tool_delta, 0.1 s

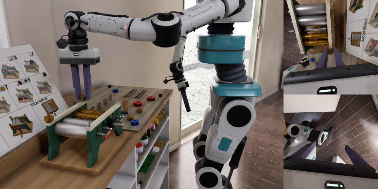R 271 559 1510, 28 94 -19, 10 16 98, 128. L -213 278 890, 1 100 0, -97 1 23, 25. Base. Camera 1175, -1 30 95, 100 2 0

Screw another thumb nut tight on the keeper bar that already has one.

R500500500 L499501500500500511475 B500500500
